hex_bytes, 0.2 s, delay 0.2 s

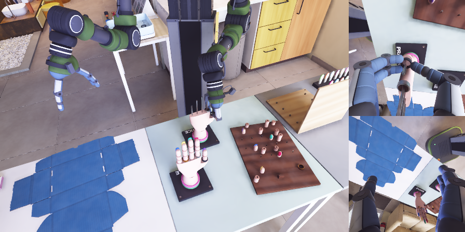R -378 439 576, 0 100 1, 57 0 82, 126, tips 0 -75 146, 12 74 147, -12 74 147. L 102 655 645, -3 99 13, 21 13 -97, 13, tips 0 15 128, 12 -15 131, -12 -15 130. Base. Camera 792, -7 71 70, 100 10 0

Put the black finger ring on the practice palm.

8008008008008008000008008008008008008008008008007FA80B822800800800EA48008008008007E97FD8007EF804800800800
